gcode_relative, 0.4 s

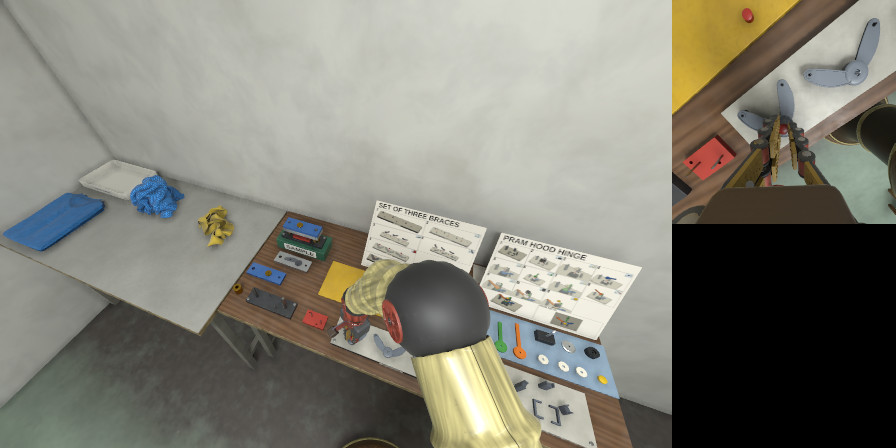R 328 394 54, 1 0 -100, -31 -95 0, 11. Base. Camera 38 246 975, 54 41 -73, 61 -79 0

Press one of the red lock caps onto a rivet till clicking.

G91 G1 X0.0 Y0.0 Z0.0 A0.0 B0.0 C0.0 S25.2
